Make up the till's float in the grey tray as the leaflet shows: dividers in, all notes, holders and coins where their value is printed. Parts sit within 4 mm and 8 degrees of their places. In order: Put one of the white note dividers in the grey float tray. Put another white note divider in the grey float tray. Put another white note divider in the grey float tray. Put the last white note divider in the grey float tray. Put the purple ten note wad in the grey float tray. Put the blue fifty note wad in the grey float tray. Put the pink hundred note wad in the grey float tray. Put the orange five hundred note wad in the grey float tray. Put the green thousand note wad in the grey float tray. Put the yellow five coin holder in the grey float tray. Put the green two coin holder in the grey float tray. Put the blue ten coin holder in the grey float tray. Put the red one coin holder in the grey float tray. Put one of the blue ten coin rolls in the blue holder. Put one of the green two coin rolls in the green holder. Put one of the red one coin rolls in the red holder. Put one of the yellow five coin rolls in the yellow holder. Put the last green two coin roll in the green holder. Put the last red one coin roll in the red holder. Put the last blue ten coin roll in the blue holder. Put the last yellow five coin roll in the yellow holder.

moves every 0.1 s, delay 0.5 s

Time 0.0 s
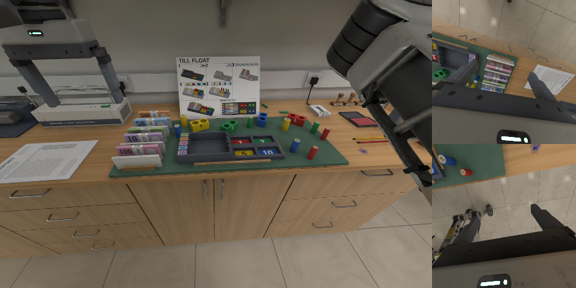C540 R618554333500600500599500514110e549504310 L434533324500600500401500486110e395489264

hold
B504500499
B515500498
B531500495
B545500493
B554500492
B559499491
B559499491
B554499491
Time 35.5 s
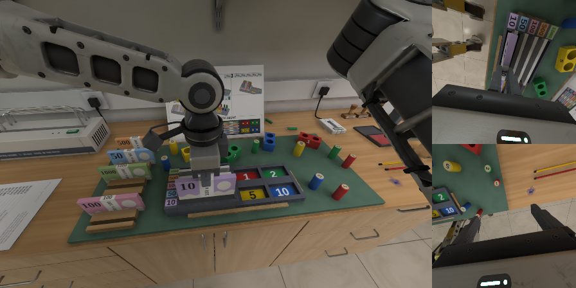C540 R618554333500600500599500514110e549504310 L493574306500600500488500599011e426498290

L500507500500500500510
L500503500500500500505
hold
L500500500
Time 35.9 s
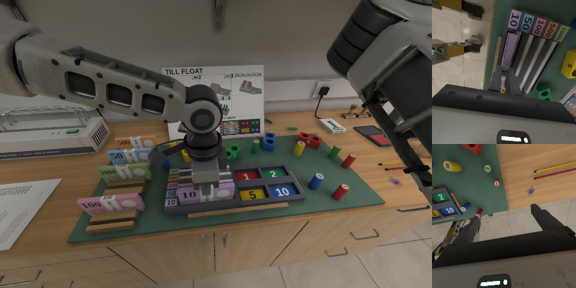C540 R618554333500600500599500514110e549504310 L492583306500600500487500599011e427502292

hold
hold
hold
L500498500
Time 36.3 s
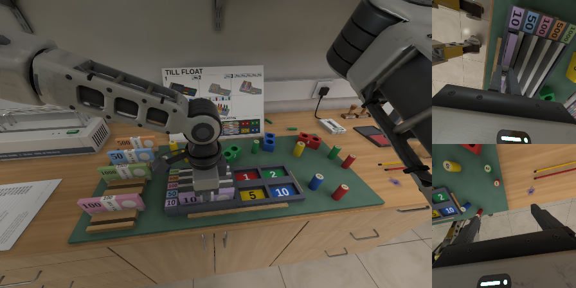C540 R618554333500600500599500514110e549504310 L493587306500600500488500599011e428504293

L499494500
L497486502
L493480505
L482481512
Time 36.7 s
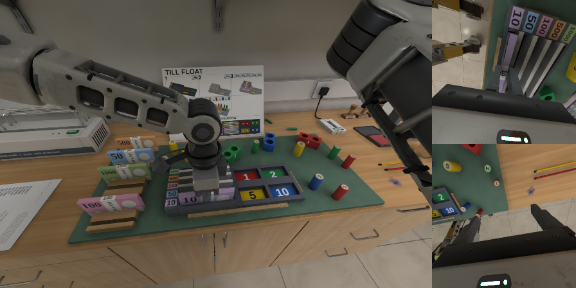C540 R618554333500600500599500514110e549504310 L493587306500600500488500599016e428504293

L470487518500500500507
L462491523e471498488
L458493525
L457495526
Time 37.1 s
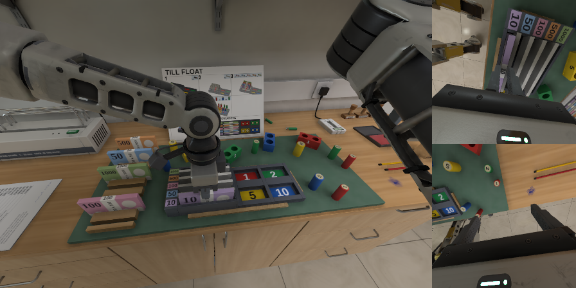C540 R618554333500600500599500514110e549504310 L492583307500600500488500599016e426503292

L457497526
L457498527
L457499527e481506490
L456500526e484505491
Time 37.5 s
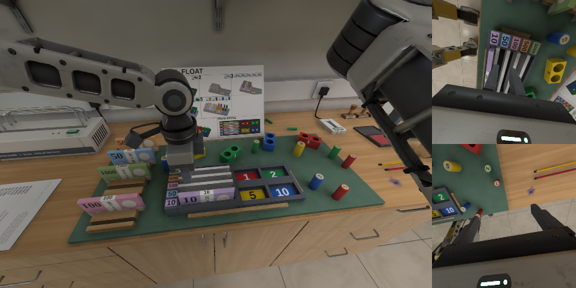C540 R618554333500600500599500514110e549504310 L478577315500600500488500599023e417501288

L457500526e486507493
L457502526e489509496
L457503526e492509497
L459505525e495510500
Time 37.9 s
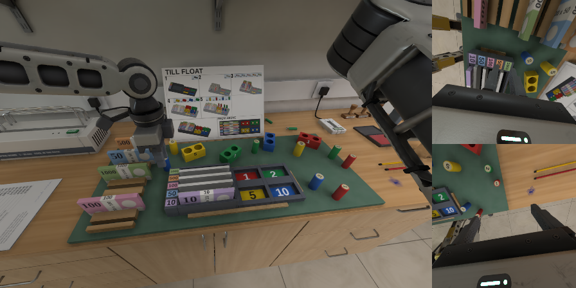C540 R618554333500600500599500514110e549504310 L460576326500600500488500599023e405504283

L464507522e497510501
L473511517
L483515511
L492511505
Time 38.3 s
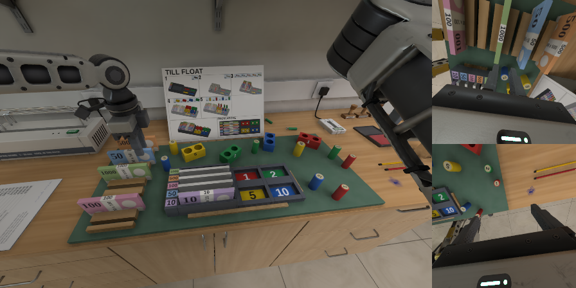C540 R618554333500600500599500514110e549504310 L441576337500600500488500599023e399507281

hold
L500500500
hold
L500501500
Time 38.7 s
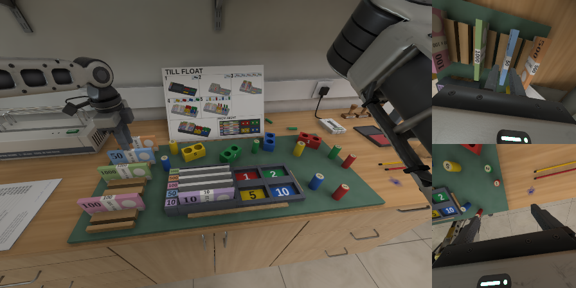C540 R618554333500600500599500514110e549504310 L427580346500600500488500599023e398511281

L500506500
L500511500
L500514500
L500513500
L500508500
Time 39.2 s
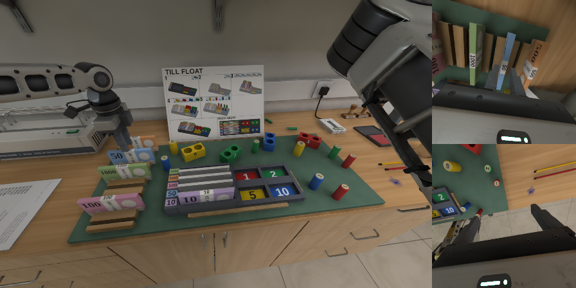C540 R618554333500600500599500514110e549504310 L426582346500600500488500599023e398513281

hold
hold
L500500500500500500477
hold
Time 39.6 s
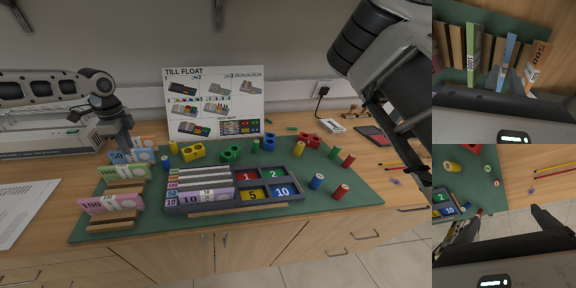C540 R618554333500600500599500514110e549504310 L426586346500600500488500599023e398515282

hold
hold
L500497500
L501484500
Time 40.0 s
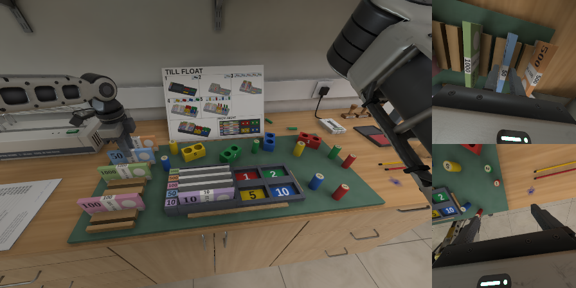C540 R618554333500600500599500514110e549504310 L426588346500600500488500599023e398516282

L503469499e501483496
L512463494
L524465488
L535472482
L543478478
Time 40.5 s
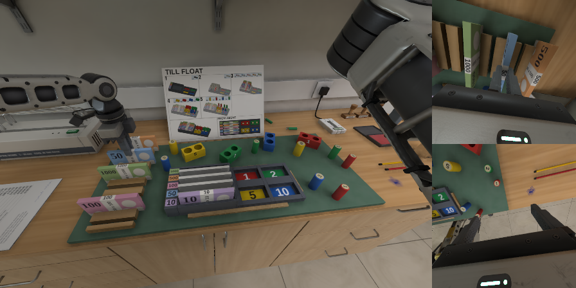C540 R618554333500600500599500514110e549504310 L426588346500600500488500599011e398516282

L547484476e511483501
L548487475e514483503
L548490475e516486505
L549493475e519489507
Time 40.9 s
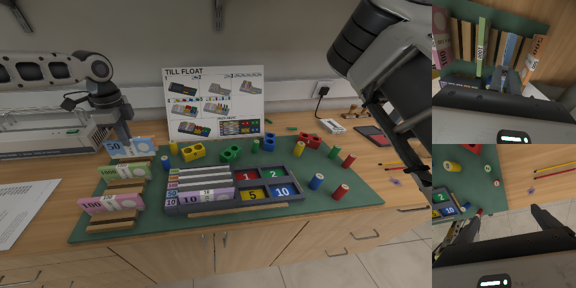C540 R618554333500600500599500514110e549504310 L431574344500600500488500599011e398509280

L549495475e522490508
L549497474e525490508
L549500475e528491509
L548502476e530493510
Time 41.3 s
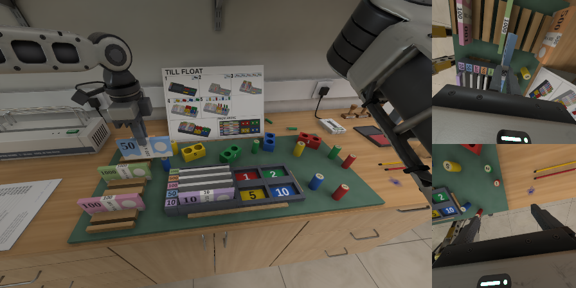C540 R618554333500600500599500514110e549504310 L450567334500600500488500599011e403502281

L542506478e528496509
L534509482e524499508
L520514489e515503506
L509516496
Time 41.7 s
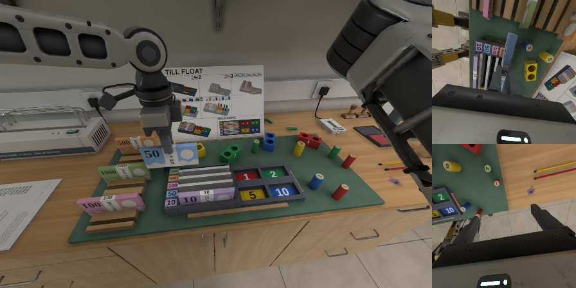C540 R618554333500600500599500514110e549504310 L471564323500600500488500599011e412497284

L502511499
hold
hold
L500500500
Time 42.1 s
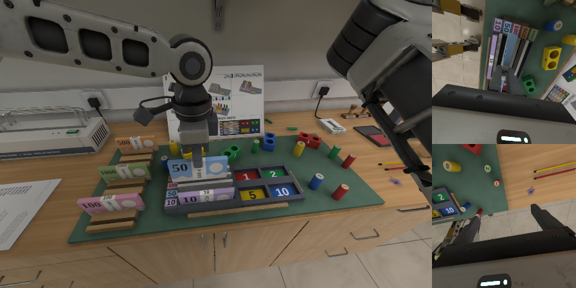C540 R618554333500600500599500514110e549504310 L489567314500600500488500599011e424495288

hold
L500502500
L499506500
L499512500
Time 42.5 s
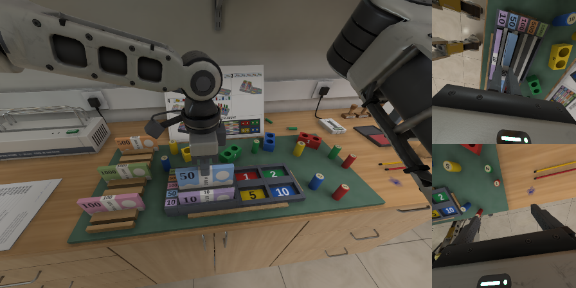C540 R618554333500600500599500514110e549504310 L492571313500600500488500599011e426497289

L500518500
L500520500
L500520500
L500520500e504507504
L500519499
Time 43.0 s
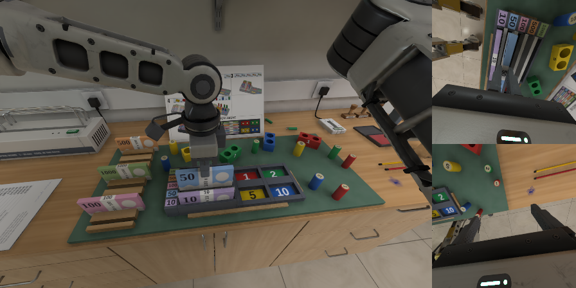C540 R618554333500600500599500514110e549504310 L492573313500600500488500599011e426497290

L500513500
L500508500500500500510
L500503500500500500505
hold
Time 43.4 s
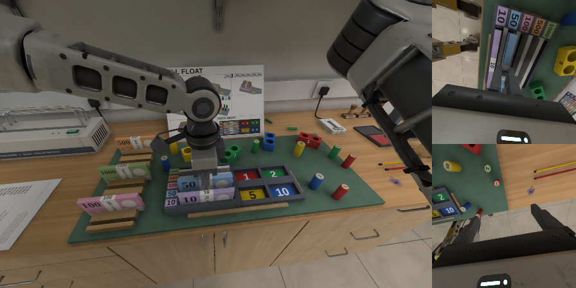C540 R618554333500600500599500514110e549504310 L492582313500600500488500599011e427501292

L500498500
L499494500
L496485500
L491478499
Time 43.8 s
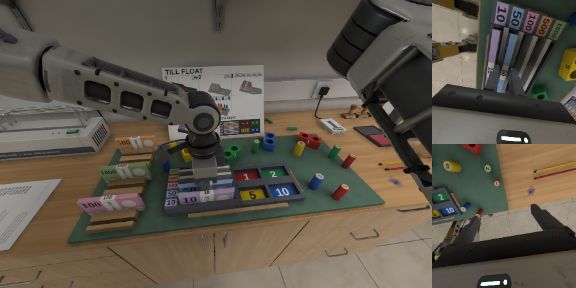C540 R618554333500600500599500514110e549504310 L492587313500600500488500599020e428504293

L476480496e476486487
L461485494500500500507
L451490492
L448493492
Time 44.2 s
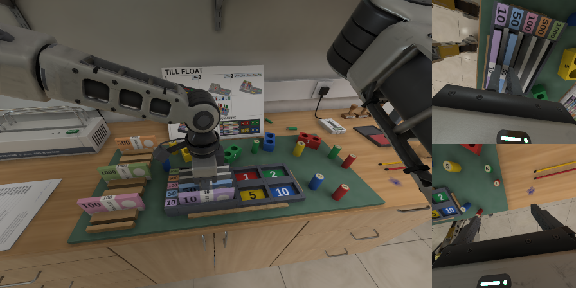C540 R618554333500600500599500514110e549504310 L491585313500600500488500599016e428503293

L447496492e454499471
L447498491e457502468
L446500491e458507466
L446502492e460510464
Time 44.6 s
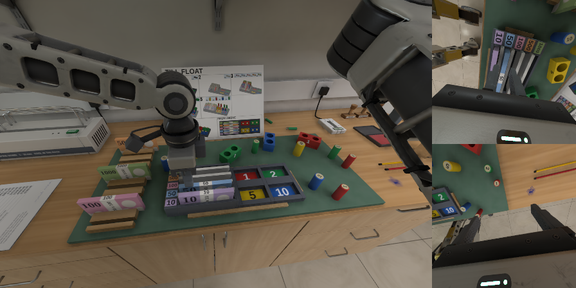C540 R618554333500600500599500514110e549504310 L479577311500600500488500599023e418499288

L449504492e465512464
L453507493e471515467
L465513494
L478516496
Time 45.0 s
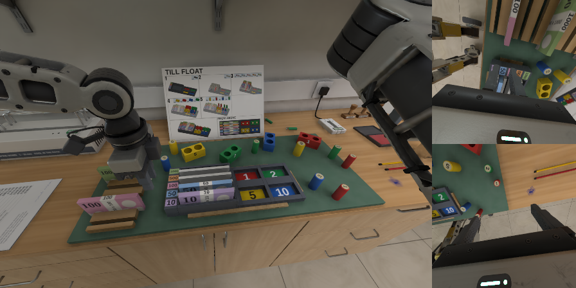C540 R618554333500600500599500514110e549504310 L456576307500600500488500599023e398499275

L490512498
hold
hold
hold
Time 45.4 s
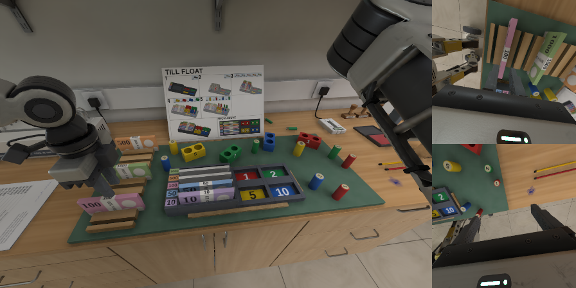C540 R618554333500600500599500514110e549504310 L435578304500600500488500599023e383505260

hold
L500506501
L500512501
L500514500e498511503
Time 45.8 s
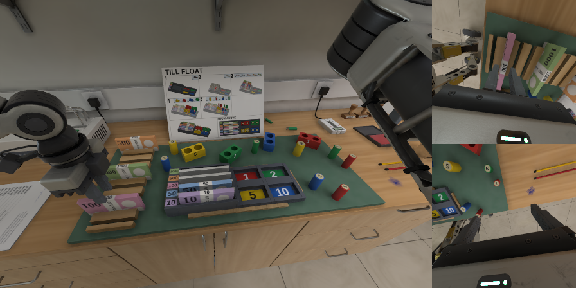C540 R618554333500600500599500514110e549504310 L431582303500600500488500599023e379508256

L499513499e498511502
L499508500e498507501
L500503500
hold
L500500500500500500477
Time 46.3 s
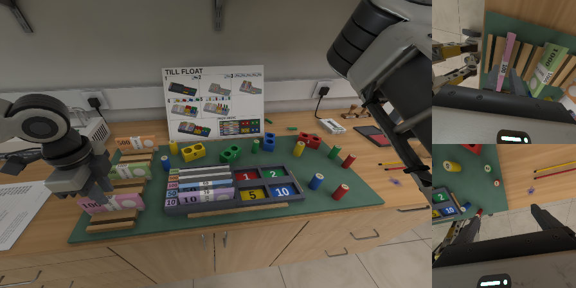C540 R618554333500600500599500514110e549504310 L432584303500600500488500599023e380509257

hold
hold
hold
L500497500
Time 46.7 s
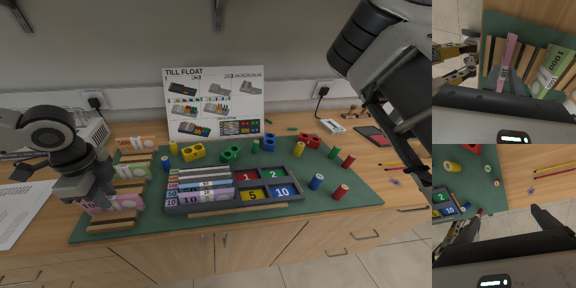C540 R618554333500600500599500514110e549504310 L431588303500600500488500599023e379513258

L500483500
L503469501
L512464503
L524466506
L537472510e523477524
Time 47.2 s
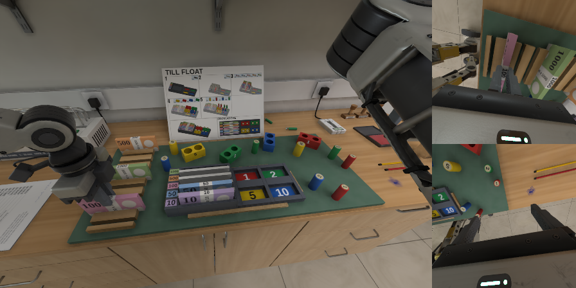C540 R618554333500600500599500514110e549504310 L431588303500600500488500599011e379513258

L546478513e531477531
L551484514e537480534
L553488514e540485534
L553491514e542489532
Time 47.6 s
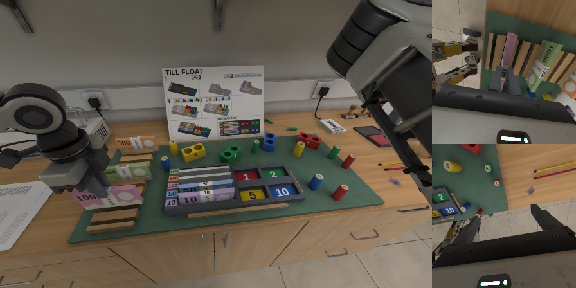C540 R618554333500600500599500514110e549504310 L433578304500600500488500599011e380509257

L553494515e544492529
L554497514e545496527
L553500514e546499524
L546504512e541502519
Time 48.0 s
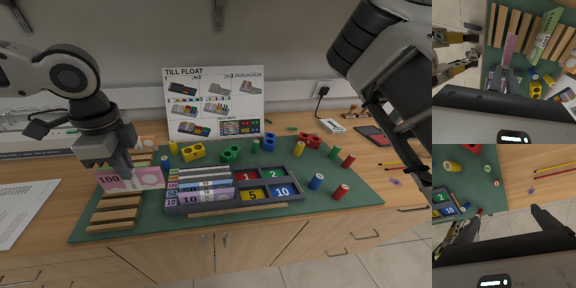C540 R618554333500600500599500514110e549504310 L452568308499600500488500599011e392499270

L537508510e534506515
L522513507e520507510
L509516503e509507506
L501512501
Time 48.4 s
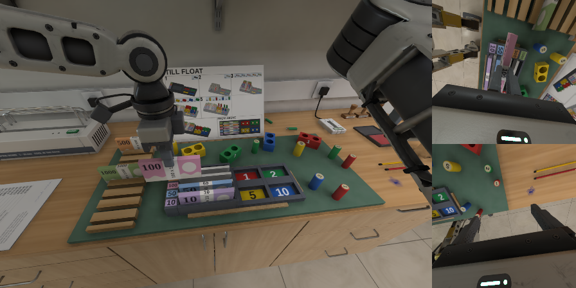C540 R618554333500600500599500514110e549504310 L475565315499600500488500599011e412496283

hold
hold
hold
L500502500
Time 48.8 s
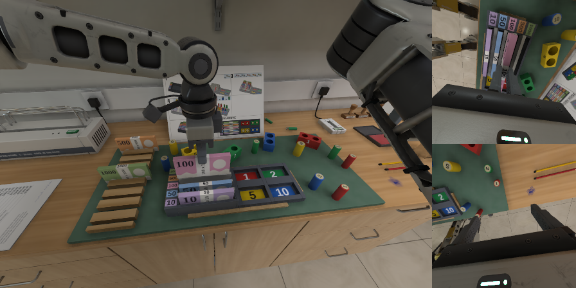C540 R618554333500600500599500514110e549504310 L491568319500600500488500599011e426498290

L500505500
L500512500
L500518500
L500520500
L500520500
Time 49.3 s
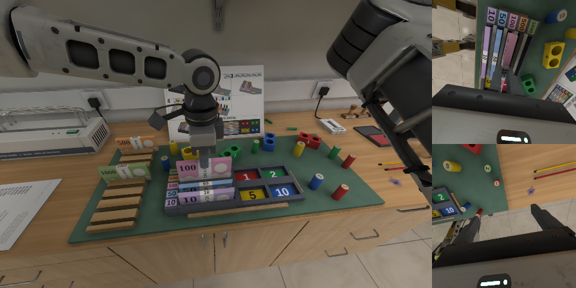C540 R618554333500600500599500514110e549504310 L491571319500600500488500599011e427499291

L500520500
L499519500e502507503
L500513500e502502501
L500508500500500500510
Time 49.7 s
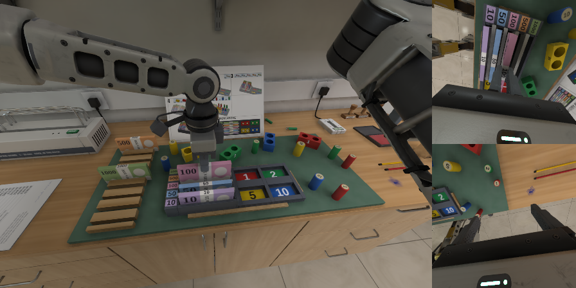C540 R618554333500600500599500514110e549504310 L491576319500600500488500599011e427502292

L500503500500500500505
hold
L500498500
L500494500
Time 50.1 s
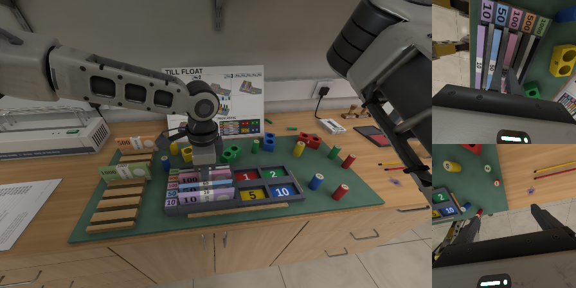C540 R618554333500600500599500514110e549504310 L491585319500600500488500599011e428506294

L497486502
L492480505
L480481513
L470486521500500500507
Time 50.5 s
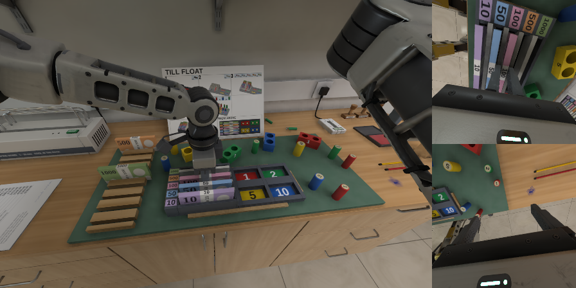C540 R618554333500600500599500514110e549504310 L491587319500600500488500599016e428506294

L461491526
L458494528e477502492
L457496529e480503493
L457496529e483504494
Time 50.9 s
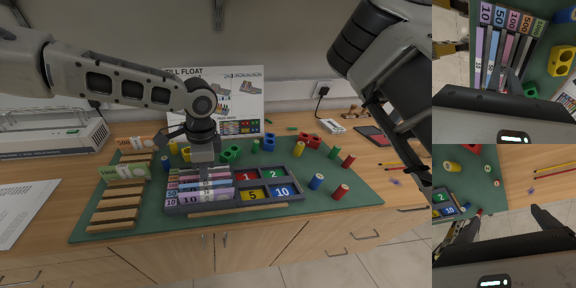C540 R618554333500600500599500514110e549504310 L489582320500600500488500599016e426504293

L456498529
L457498529
L457499529
L457501529
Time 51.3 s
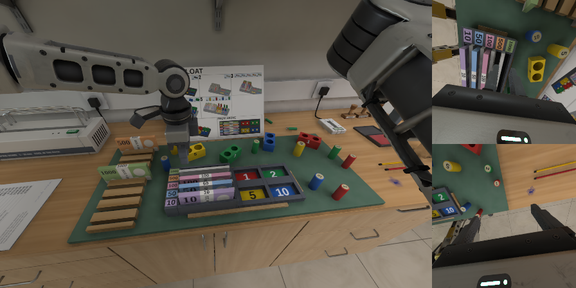C540 R618554333500600500599500514110e549504310 L474577330500600500488500599023e417505290

L457502529
L457503529e503510504
L459505528e507512506
L463507525e510515508
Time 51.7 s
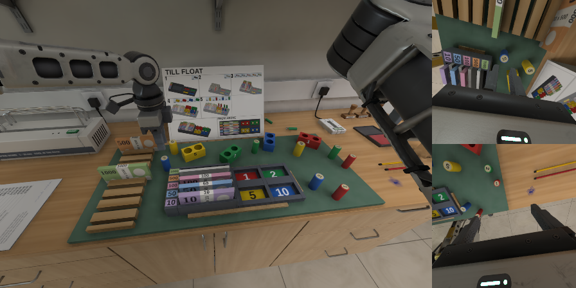C540 R618554333500600500599500514110e549504310 L455576343500600500488500599023e410508288

L473512518e510515508
L484515512
L493511506
L498504502
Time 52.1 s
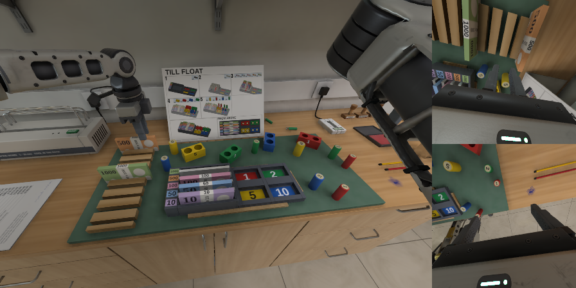C540 R618554333500600500599500514110e549504310 L437576355500600500488500599023e410513289

hold
hold
L500506501
L500512501
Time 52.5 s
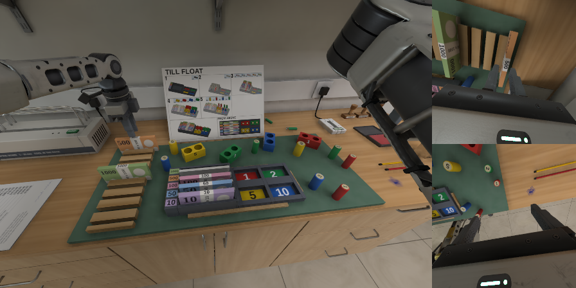C540 R618554333500600500599500514110e549504310 L425581363500600500488501599023e414519292

L500515500
L500512500
L500508499
L500503500
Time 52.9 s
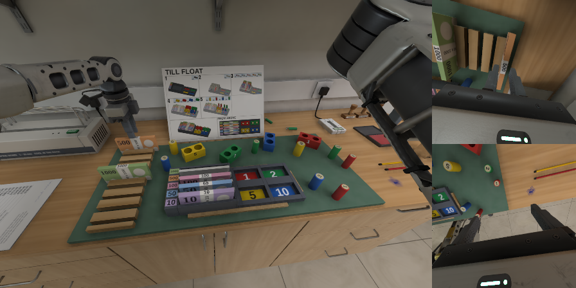C540 R618554333500600500599500514110e549504310 L424582364500600500488500599023e414520293

hold
L500499500500500500477
hold
hold
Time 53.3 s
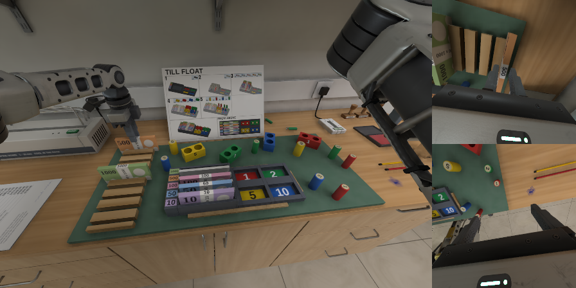C540 R618554333500600500599500514110e549504310 L424587364500600500488500599023e414523293

hold
L500497500
L501484500
L503470499
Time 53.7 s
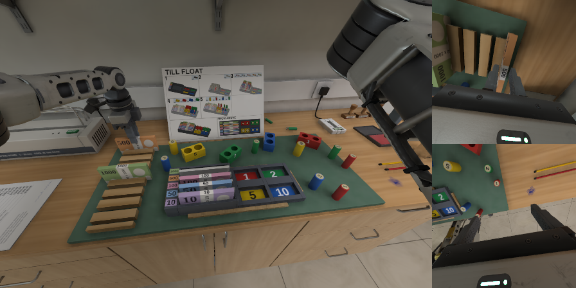C540 R618554333500600500599500514110e549504310 L424588364500600500488500599012e414523293

L513465492e496477495
L526469485e493474492
L537476478e493476491
L543480475e496479492
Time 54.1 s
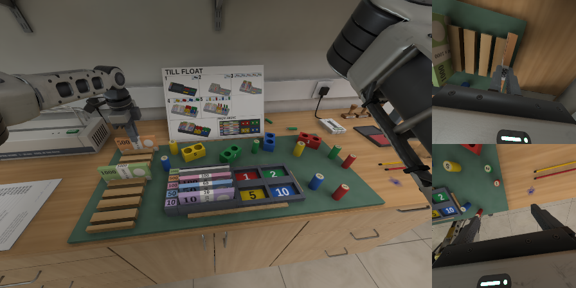C540 R618554333500600500599500514110e549504310 L424587364500600500488500599011e414523293

L546485473e500482494
L548487472e504483496
L549490472e507486498
L549492472e511488500
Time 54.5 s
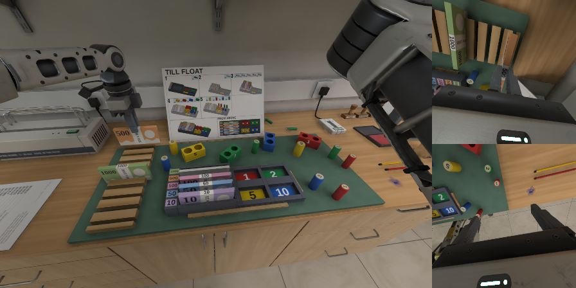C540 R618554333500600500599500514110e549504310 L432574359500600500488499599011e412515291

L549494472e514490502
L549495472e518489503
L548498472e520491504
L547501473e522492504
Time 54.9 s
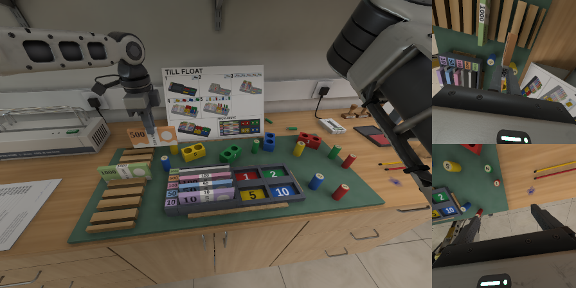C540 R618554333500600500599500514110e549504310 L451567348499600500488500599011e412506288

L542503476e522495504
L535507480e520498504
L521513487e512503504
L509516494e505505504
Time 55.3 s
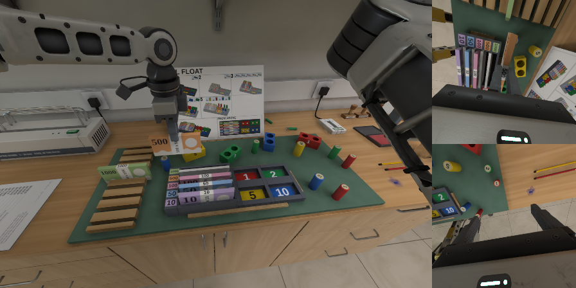C540 R618554333500600500599500514110e549504310 L472565336499600500488500599011e418501289

L502511499
hold
L500500500
hold
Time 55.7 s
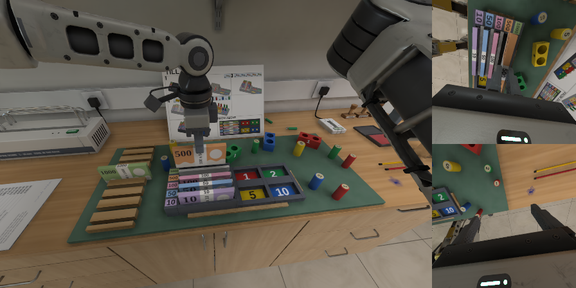C540 R618554333500600500599500514110e549504310 L489567326500600500488500599011e427499291

hold
L500502500
L500505500
L500512500
L500518500
